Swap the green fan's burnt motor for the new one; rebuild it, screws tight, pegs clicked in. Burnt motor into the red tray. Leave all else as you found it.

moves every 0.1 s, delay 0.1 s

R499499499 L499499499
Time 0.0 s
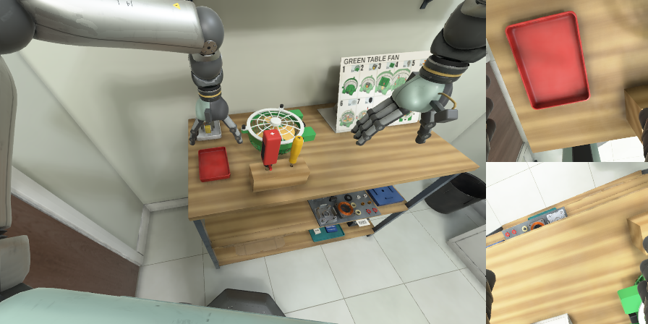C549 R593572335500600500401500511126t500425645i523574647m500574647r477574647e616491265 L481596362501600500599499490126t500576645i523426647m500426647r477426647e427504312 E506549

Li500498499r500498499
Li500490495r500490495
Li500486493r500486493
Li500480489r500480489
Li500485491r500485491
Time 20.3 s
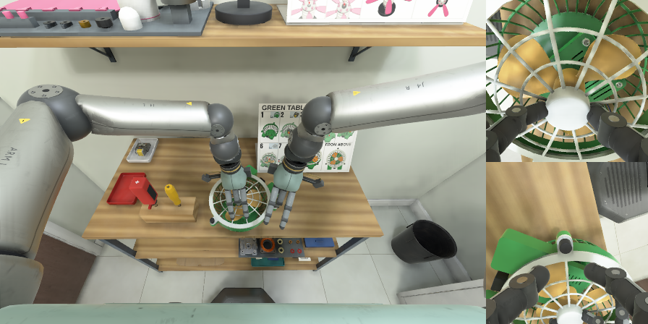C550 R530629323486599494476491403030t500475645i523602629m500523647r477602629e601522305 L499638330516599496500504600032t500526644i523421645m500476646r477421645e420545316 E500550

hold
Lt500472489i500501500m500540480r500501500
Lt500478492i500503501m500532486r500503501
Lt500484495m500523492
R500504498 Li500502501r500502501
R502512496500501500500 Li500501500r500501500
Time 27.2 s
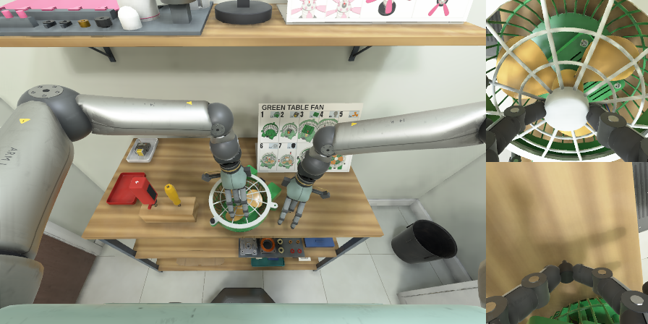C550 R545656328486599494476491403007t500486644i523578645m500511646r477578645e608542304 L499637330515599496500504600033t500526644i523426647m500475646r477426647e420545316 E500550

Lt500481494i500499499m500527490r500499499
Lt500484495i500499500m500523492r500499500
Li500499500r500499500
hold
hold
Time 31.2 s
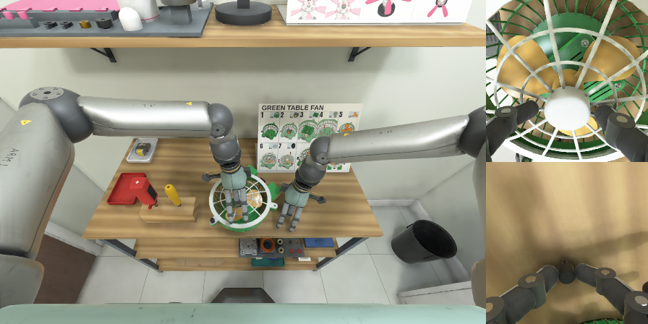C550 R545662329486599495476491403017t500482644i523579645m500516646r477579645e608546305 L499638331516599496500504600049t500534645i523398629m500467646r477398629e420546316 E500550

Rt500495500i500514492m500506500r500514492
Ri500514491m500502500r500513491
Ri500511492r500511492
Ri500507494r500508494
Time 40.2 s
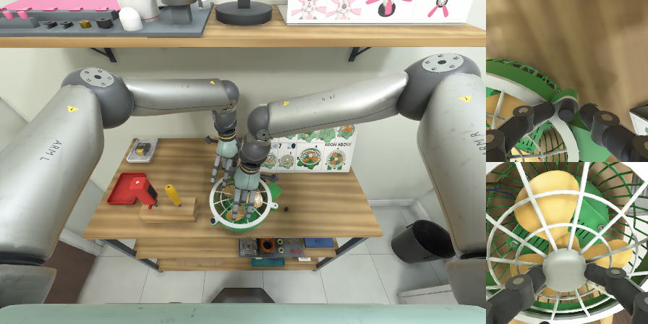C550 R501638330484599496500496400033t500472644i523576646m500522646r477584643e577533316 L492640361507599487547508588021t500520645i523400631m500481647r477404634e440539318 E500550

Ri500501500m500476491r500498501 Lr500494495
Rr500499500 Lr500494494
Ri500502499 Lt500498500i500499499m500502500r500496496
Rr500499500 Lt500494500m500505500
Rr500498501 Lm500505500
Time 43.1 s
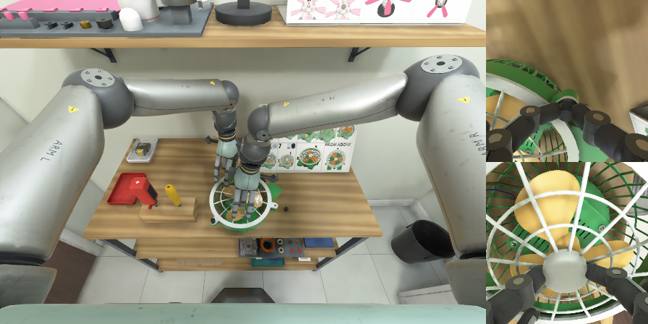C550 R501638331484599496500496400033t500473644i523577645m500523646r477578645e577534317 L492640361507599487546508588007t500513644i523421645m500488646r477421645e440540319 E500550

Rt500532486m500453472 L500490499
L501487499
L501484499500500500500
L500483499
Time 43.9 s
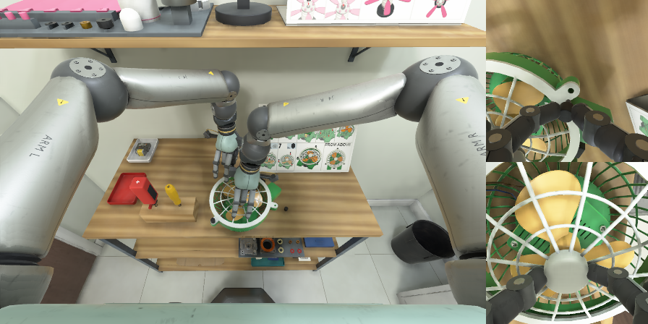C550 R501639331484599496501496400032t500474643i523577645m500524646r477578645e576534317 L492633361507599487546508588007t500512644i523422645m500488646r477422645e439536319 E500550

hold
hold
hold
L499501501
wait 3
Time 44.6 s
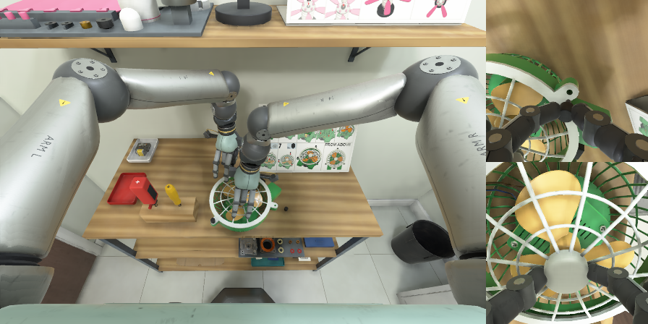C550 R501639331484599496501496400032t500474643i523577645m500524646r477578645e576534317 L492633362507599487546508588007t500512644i523422645m500488646r477422645e440536319 E500550

L487499501500496500500
L473500503500490500500
L459505505500485500500
L452513505500482500500
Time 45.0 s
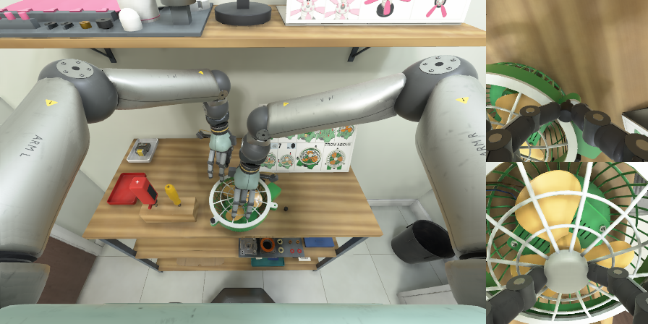C550 R501639331484599496501496400032t500474643i523577645m500524646r477578645e576534317 L482634363508599488535509593007t500512644i523422645m500488646r477422645e430537318 E500550

L451522506500482500500
L455529506500483500500
L463536505500486500500
R500509498500501500500 L470540503500489500500
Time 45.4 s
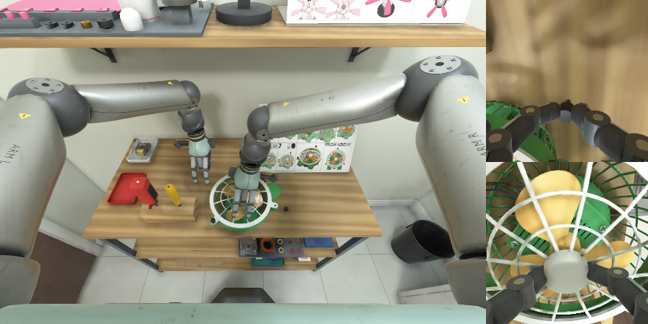C550 R501639331484599496501496400032t500474643i523577645m500524646r477578645e577534317 L464644366511599490512509599007t500512644i523422645m500488646r477422645e420542316 E500550

L481537502500493500500
L491529501
L498516500501499500500
L500504499
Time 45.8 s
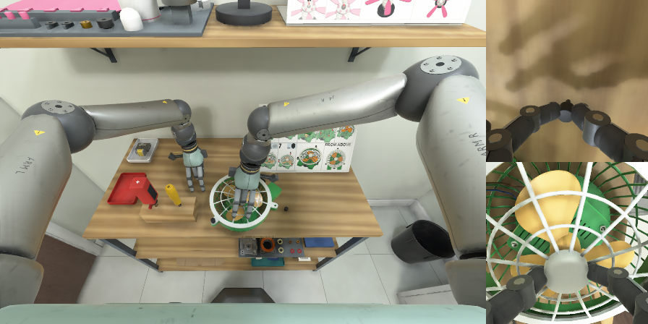C550 R501639331484599496500496400032t500474643i523577645m500524646r477578645e577534317 L457659367512599491504509600007t500512644i523422645m500488646r477422645e417552315 E500550

hold
hold
L500500500
hold
L500501499
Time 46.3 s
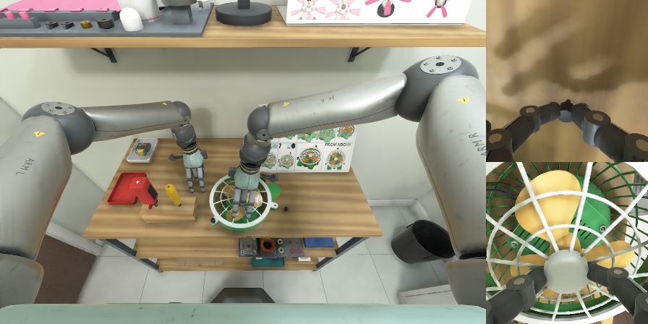C550 R501639331484599496500496400032t500474643i523577645m500524646r477578645e577534317 L457659367512599491503508600007t500512644i523422645m500488646r477422645e416553315 E500550

L500503500
L499505500
L500506500
L500505500
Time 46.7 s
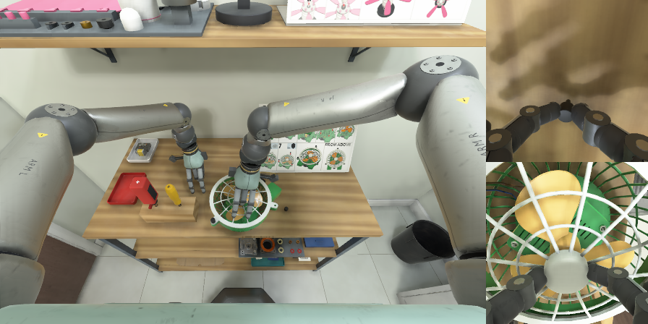C550 R501639331484599496500496400032t500474643i523577645m500524646r477578645e577534317 L457661367512599491503508600007t500512644i523422645m500488646r477422645e417554315 E500550

hold
hold
Lt500478488m500536478
Lt500492497m500514495
Lt500501500m500500501
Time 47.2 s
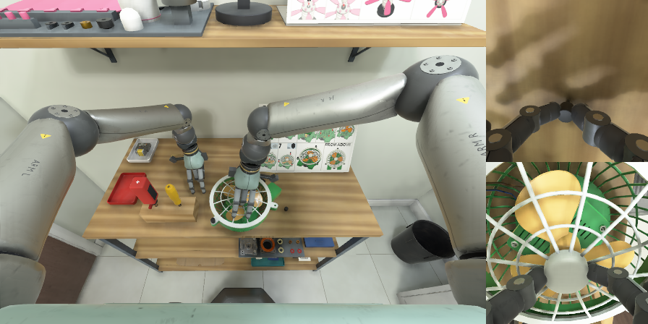C550 R501639331484599496500496400032t500474643i523577645m500524646r477578645e577534317 L457662367512599491503508600008t500513644i523422645m500487646r477422645e417554315 E500550

Lm500499500
hold
Lt500501500m500500499
Lt500503500m500499499
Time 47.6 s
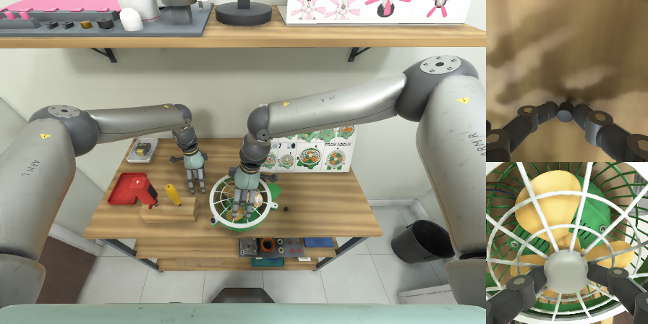C550 R501639331484599496500496400032t500474643i523577645m500524646r477578645e577534317 L457662367512599491503508600012t500514644i523422645m500485647r477422645e417554315 E500550

Lt500508500i500492496m500494499r500492496
Lt500511500i500486492m500491500r500484491
Lt500508500i500486492m500493500r500483490
Li500487492m500497500r500485490
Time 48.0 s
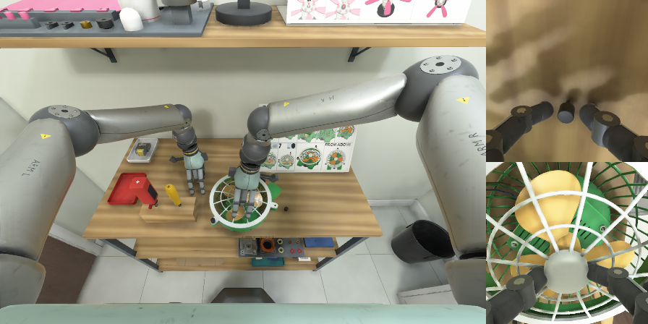C550 R501639331484599496500496400032t500474643i523577645m500524646r477578645e577534317 L457662367512599491503508600026t500522645i523413640m500479646r477412640e417554315 E500550

Li500490493r500490492
Li500491494r500494495
Li500494495r500496497
hold
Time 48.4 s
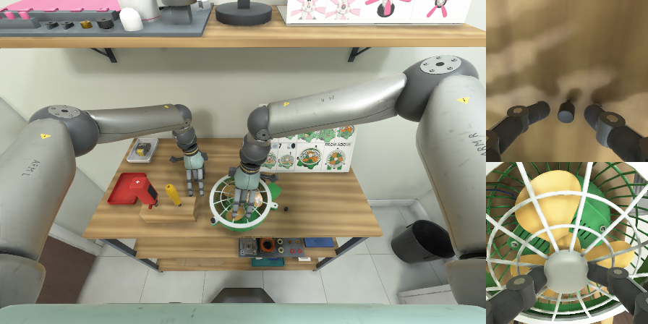C550 R501639331484599496500496400032t500474643i523577645m500524646r477578645e577534317 L457662367512599491503508600030t500525645i523401632m500477646r477399631e417554315 E500550

Li500498498r500499499
hold
hold
hold
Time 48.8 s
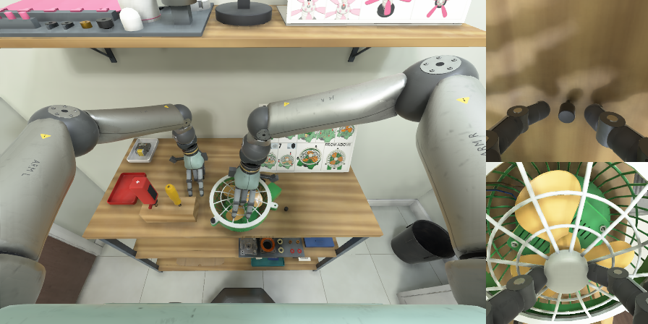C550 R501639331484599496500496400032t500474643i523577645m500524646r477578645e577534317 L457662367512599491503508600030t500525644i523398629m500477646r477398629e417554315 E500550

hold
L500488499
L500475497500499500500
L503464490500498500500
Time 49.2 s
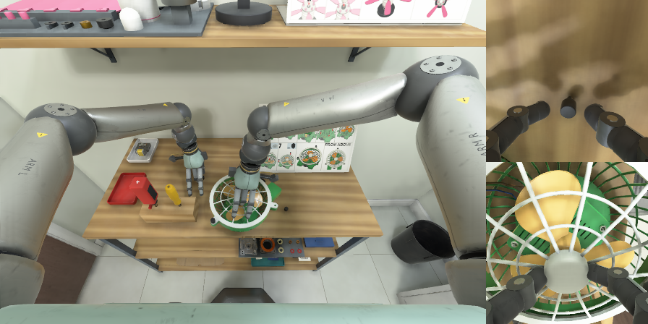C550 R501639331484599496500496400032t500474643i523577645m500524646r477578645e577534317 L457657366512599492503508600030t500525644i523398629m500477646r477398629e415551315 E500550

L507460480500496500500e481474493
L510461472500495500500
L512466465499493500500
L514475459499492500500
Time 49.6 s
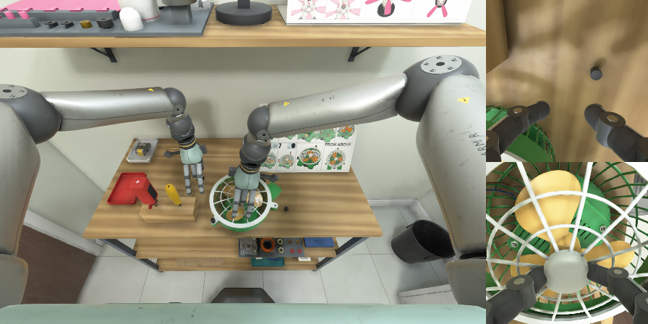C550 R501638331484599496500496400032t500474643i523577645m500524646r477578645e577534317 L461641355513599493495508600030t500525644i523398629m500477646r477398629e405541311 E500550

L516482455499492500500
L517487453500491500500
L517490453500491500500
L517492452499491500500e491499495
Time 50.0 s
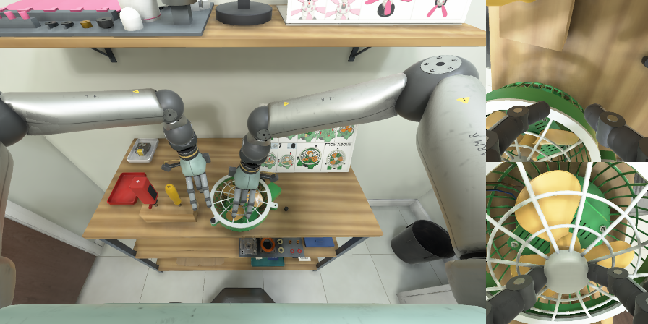C550 R501638331484599496500496400032t500474643i523577645m500524646r477578645e577534317 L469634336513599495482508598030t500525644i523398629m500477646r477398629e397540306 E500550

Re496503501 L517493452499491500500e496498498
L516494453499491500500
L515495457499492500500
L512497467500494500500
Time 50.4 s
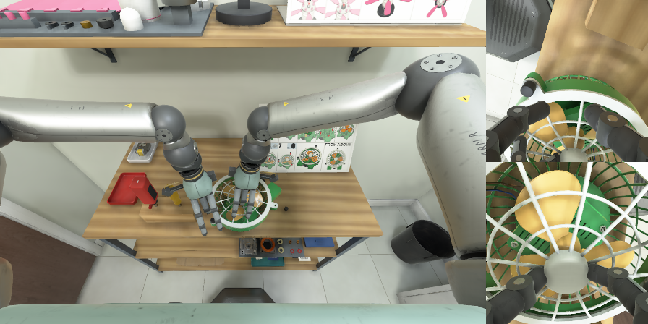C550 R501639331484599496500496400032t500474643i523577645m500524646r477578645e576533317 L475632318514599496471508595030t500525644i523398629m500477646r477398629e396540306 E500550

L508498478500496499500
L504499488499498499500
L501499496499499500500
hold
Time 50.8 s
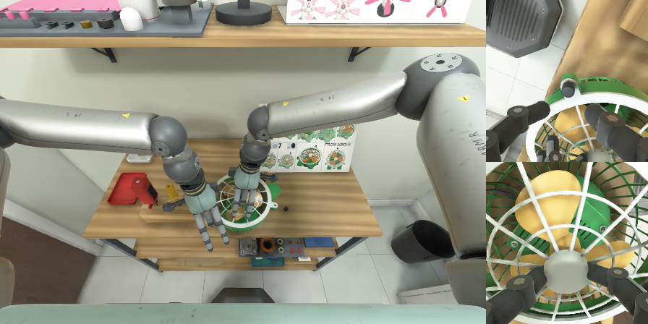C550 R501638331484599496500496400032t500474643i523577645m500524646r477578645e576533317 L478631309514599496466509594030t500525644i523398629m500477646r477398629e397541306 E500550

hold
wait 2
L501500500
hold
hold
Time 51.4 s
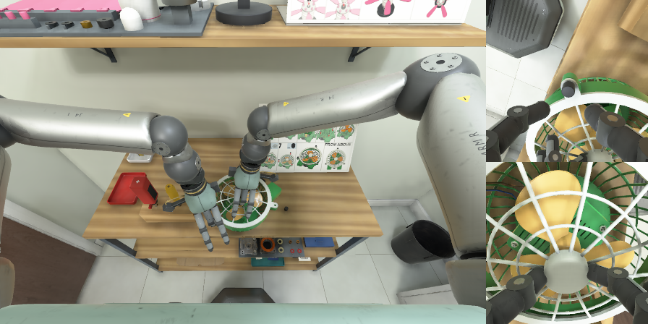C550 R501638331484599496500496400032t500474643i523577645m500524646r477578645e576533317 L478631310514599496466509593030t500525644i523398629m500477646r477398629e398541307 E500550

hold
L500507499
L499513498500499500500
L499514498
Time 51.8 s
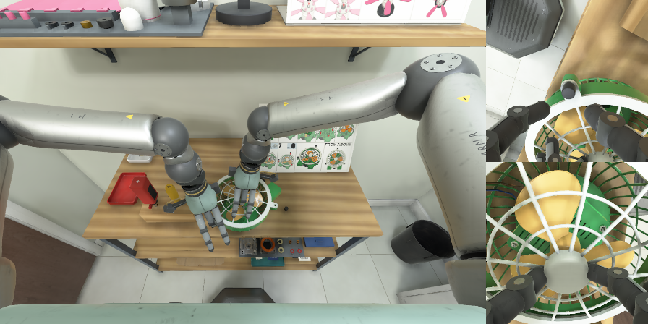C550 R501638331484599496500496400032t500474643i523577645m500524646r477578645e576533317 L478634309514599496465509593030t500525644i523398629m500477646r477398629e398543307 E500550

L499513499
L500513499
L500511500
L500507500
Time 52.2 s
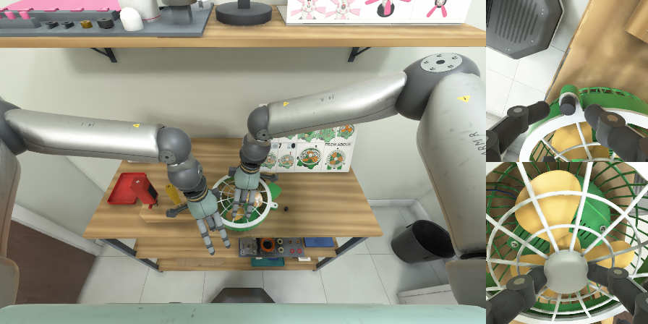C550 R501638331484599496500496400032t500474643i523577645m500524646r477578645e576533317 L478639309514599496465509593030t500525644i523398629m500477646r477398629e398546307 E500550

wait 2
Lt500500501
Lt500499500
Lt500496500m500504500
Lt500495500
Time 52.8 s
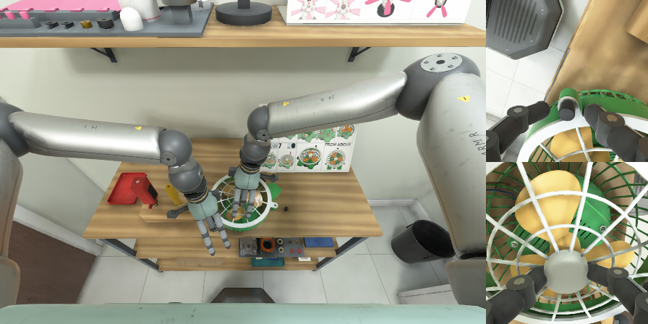C550 R501638331484599496500496400032t500474643i523577645m500524646r477578645e576533317 L478640309514599496465509593029t500524645i523398629m500478646r477398629e398547307 E500550

hold
Lt500496500m500504500
Lt500495500m500504500
Lm500504500
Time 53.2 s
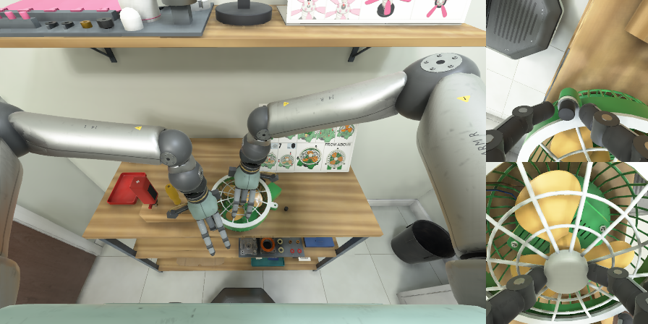C550 R501638331484599496500496400032t500474643i523577645m500524646r477578645e576533317 L478640309514599496465509593018t500519645i523398629m500483646r477398629e398547307 E500550

Lt500496500m500504500
Lt500496500m500504500
Lt500496500m500504500
Lt500495498m500507497
Lt500483492i500503503m500525487r500505504
Lt500473484i500506505m500539474r500506505
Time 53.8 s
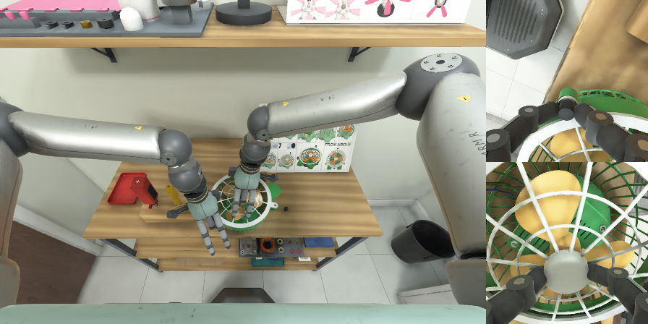C550 R501638331484599496500496400032t500474643i523577645m500524646r477578645e576533317 L478640309514599496465509593010t500515645i523398629m500487646r477398629e398547307 E500550

Lt500471482i500506505m500542470r500506505
Lt500470482i500506505m500542470r500506505
Lt500471483i500506505r500506505
Li500507505r500507505
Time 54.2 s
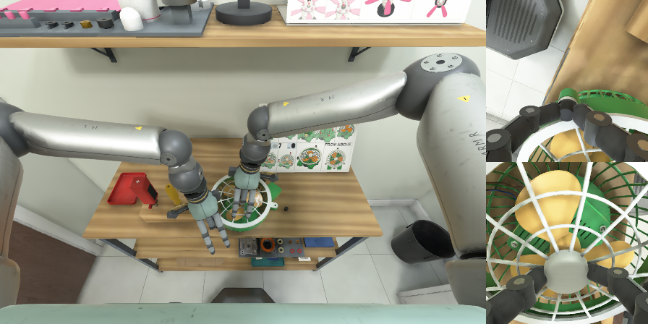C550 R501638331484599496500496400032t500474643i523577645m500524646r477578645e576533317 L478640309514599496465509593007t500513644i523404635m500488645r477405635e398547307 E500550

Li500507504r500507504
Li500507504r500507504
Li500507504r500507504
Li500507504r500507504
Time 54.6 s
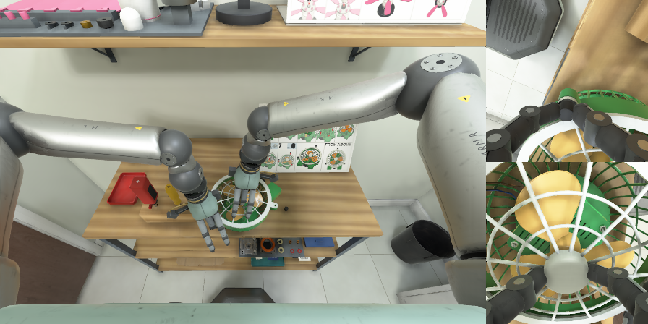C550 R501638331484599496500496400032t500474643i523577645m500524646r477578645e576533317 L478640309514599496465509593007t500513644i523413640m500488645r477413641e398547307 E500550

Li500507504r500506503
hold
L500498499i500503501r500503501
hold
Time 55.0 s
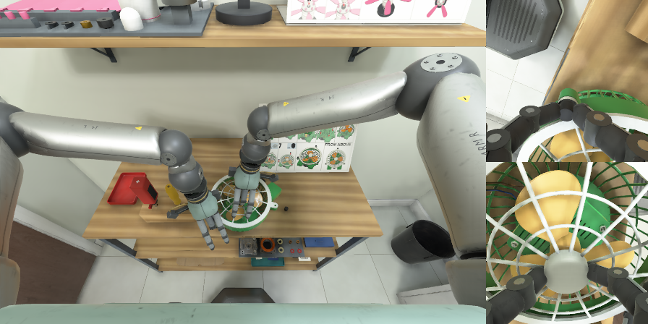C550 R501638331484599496500496400032t500474643i523577645m500524646r477578645e576533317 L478640309514599496465509593007t500513644i523420645m500488645r477420644e398547307 E500550

hold
R500510498 L500495499i500501500r500501501
R500511498 L500492499
L500489500e499489500
L501487500e499489500
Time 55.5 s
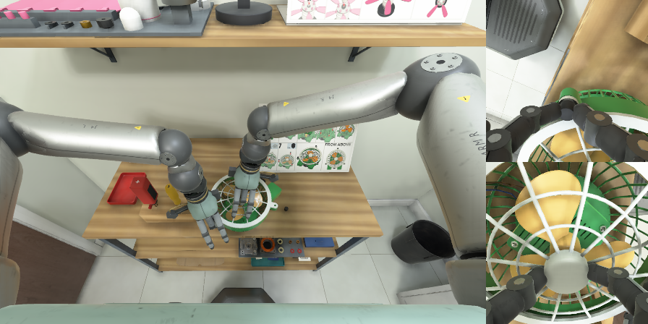C550 R501638331484599496500496400032t500474643i523577645m500524646r477578645e577533317 L478639309514599496465509593007t500513644i523422645m500488645r477422645e398546307 E500550

L501485499
L500488499
R501511498 L500492500
hold
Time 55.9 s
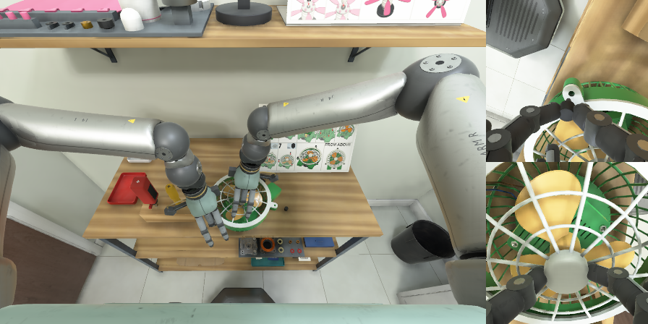C550 R501639332484599496500496400032t500474643i523577645m500524646r477578645e576534318 L478634309514599496465509593007t500513644i523422645m500488645r477422645e398542307 E500550

hold
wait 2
L500500501
L500501501
hold
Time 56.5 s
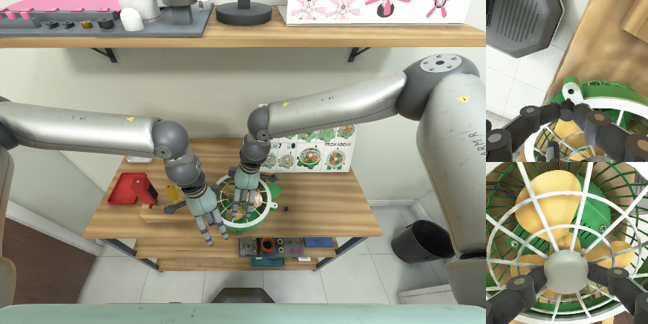C550 R501639332484599496500496400032t500474643i523577645m500524646r477578645e577534317 L478634309514599496465509593007t500513644i523422645m500488645r477422645e398542307 E500550

hold
hold
R501504498 L499495510500504500500
R501498498 L498492522500509500500
R501497498 L497493535500515500500
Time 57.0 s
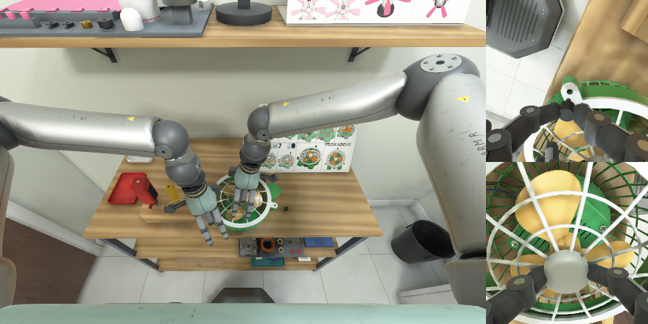C550 R501638331484599496500496400032t500474643i523577645m500524646r477578645e577533317 L478633311514599496467509594007t500513644i523422645m500488645r477422645e398542307 E500550

L497495544500520500500
Rt500526490i500499501m500459478r500499501 L496497548500522500500e516491508
Rt500520494i500496502m500466486r500496502 L496500549500521500500e520490510
Rt500514496m500475491 L496503549501521500500
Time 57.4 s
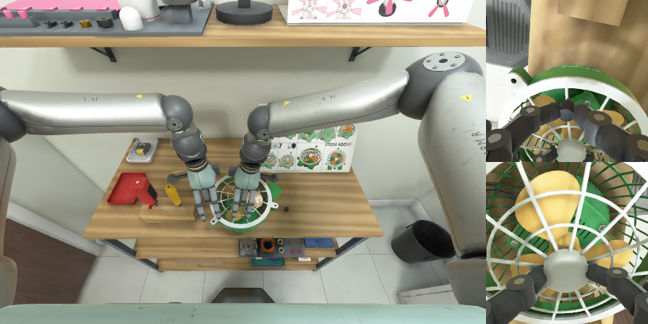C550 R501638330484599496500496400032t500473644i523577645m500523646r477577646e577533316 L476631331513599491497509600007t500513644i523422645m500488645r477422645e404537309 E500550

Rt500514496i500499500r500499500 L496506548501522500500
Ri500502499r500501499 L496511548501522500500
L496516546500520500500
L497523541500518500500
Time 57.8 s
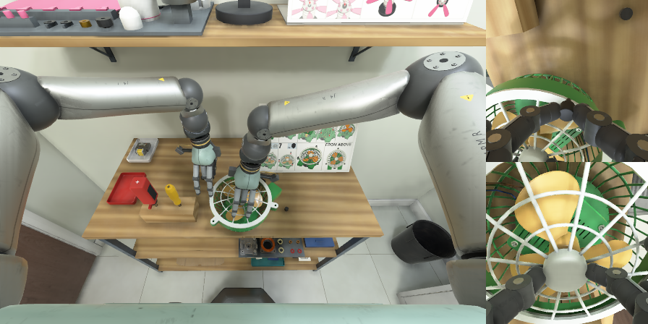C550 R501638330484599496500496400033t500472644i523575646m500523646r477575646e577533316 L474634350510599488525509596007t500513644i523422645m500488645r477422645e414537313 E500550

Rt500515496i500502499r500502499 L497530535501515500500
L498538522502510500500
L499543512502506501500
L499538504501503501500
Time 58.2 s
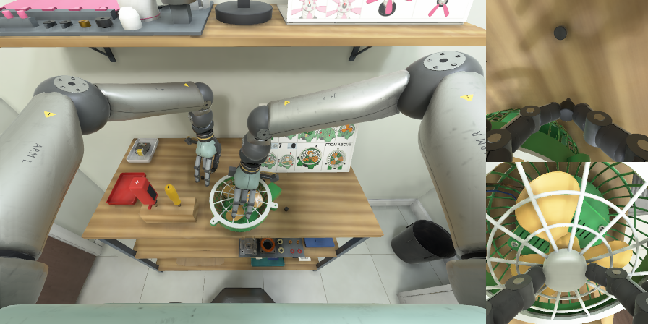C550 R501638330484599496500496400034t500472644i523577645m500523646r477577645e577533316 L472646365507599486546509588007t500513644i523422645m500488645r477422645e429544317 E500550

L500527501
L500514499
hold
hold
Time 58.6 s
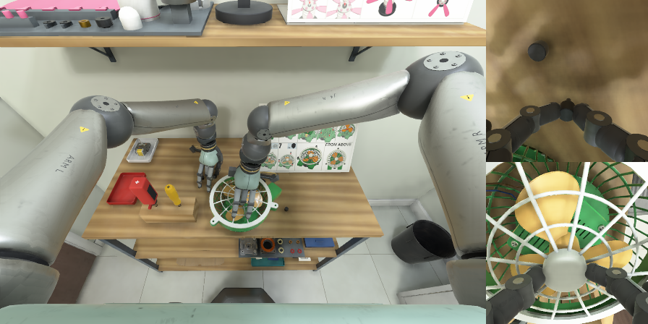C550 R501638330484599496500496400034t500472644i523578645m500523646r477577645e577533316 L472659366506599486548509587007t500513644i523422645m500488645r477422646e435552318 E500550

hold
hold
hold
L500498497
hold
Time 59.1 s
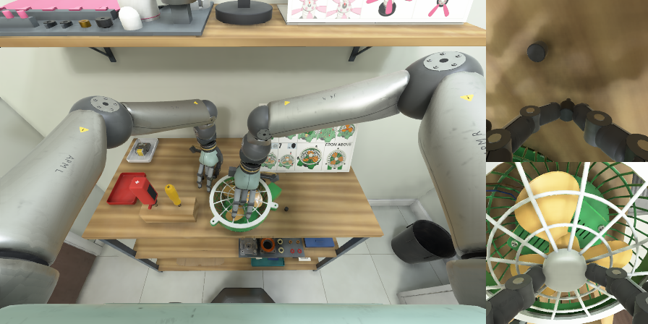C550 R501638330484599496500496400034t500472644i523578645m500523646r477577645e577533316 L472659366506599487548509587007t500513644i523422645m500488645r477422646e434552318 E500550

hold
hold
L500502498
L500505498
L500507498
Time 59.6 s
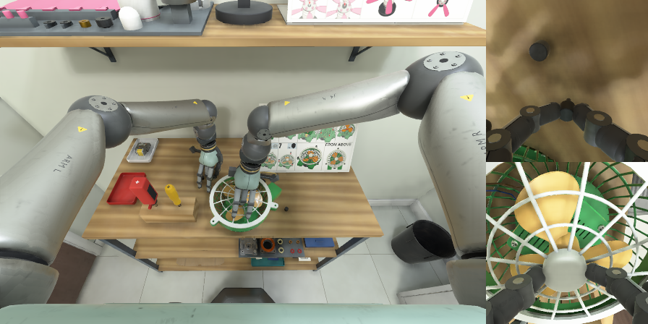C550 R501638330484599496500496400034t500472644i523578645m500523646r477577645e577533316 L472659366506599487548509587007t500513644i523422645m500488645r477422646e434552318 E500550

L500506498
Rt500516495m500476491 L500503498
hold
hold
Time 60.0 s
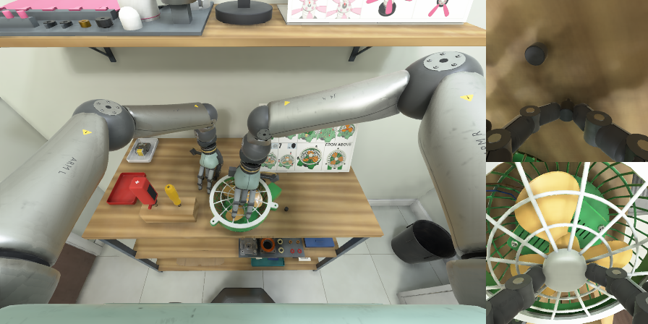C550 R501638330484599496500496400034t500472644i523578645m500523646r477577645e577533316 L472662366506599487548509587007t500513644i523422645m500488645r477422646e435554318 E500550

Lt500485493m500524488
Lt500500501m500501500
Lt500501500m500500501
Lm500500499
Lt500501499m500500499
Li500498499m500500499r500498499
Lt500505500i500497499m500496500r500497498
